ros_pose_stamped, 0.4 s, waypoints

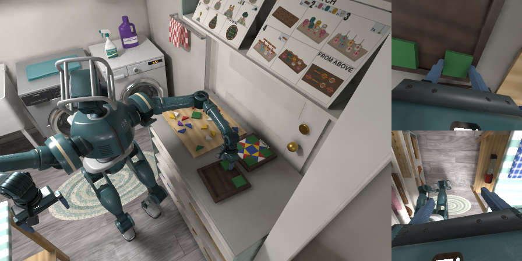R 307 -370 313, 0 0 -100, 0 -100 0, 110. L 494 422 36, 0 0 -100, -94 34 0, 59. Base. Camera 912 -261 1099, -49 50 -72, 71 70 0
right_pose: {position: {x: 0.3072, y: -0.3697, z: 0.3134}, orientation: {x: 1.000, y: 0.000, z: 0.000, w: 0.001}}
right_gripper: {position: 0.1100}
left_pose: {position: {x: 0.4937, y: 0.4224, z: 0.0356}, orientation: {x: 0.573, y: -0.819, z: -0.002, w: 0.000}}
left_gripper: {position: 0.0594}
base: {forward: 0.0000, left: 0.0000, turn_left: 0.000}

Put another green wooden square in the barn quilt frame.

right_pose: {position: {x: 0.3071, y: -0.3695, z: 0.3135}, orientation: {x: 1.000, y: 0.000, z: 0.000, w: 0.001}}
left_pose: {position: {x: 0.4936, y: 0.4227, z: 0.0405}, orientation: {x: 0.573, y: -0.819, z: -0.003, w: 0.000}}
left_gripper: {position: 0.0634}
base: {forward: -0.0001, left: 0.0000, turn_left: 0.000}
